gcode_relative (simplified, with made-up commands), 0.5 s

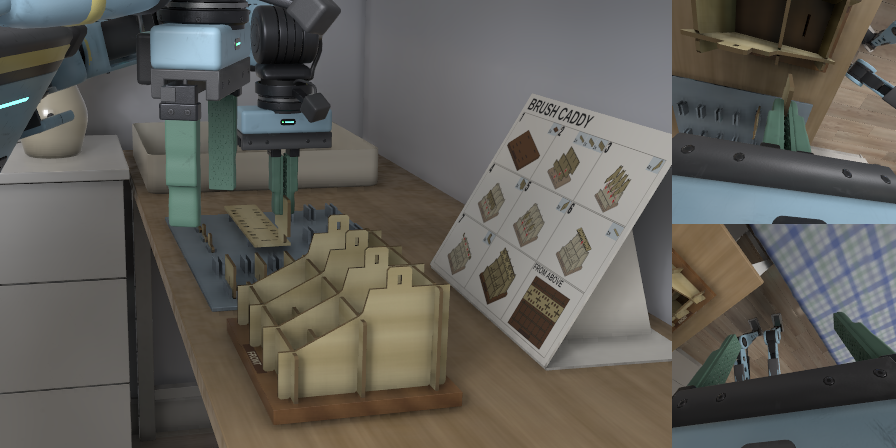R 462 -276 1042, -1 0 -100, 1 -100 0, 110. L 437 236 915, 0 1 -100, -93 -38 0, 3. Base. Camera 637 -994 1200, -10 96 -24, 99 11 2

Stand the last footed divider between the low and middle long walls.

T2 G91 G1 X17.0 Y-81.4 Z-14.4 A0.1 B0.5 C-0.4 S0.2
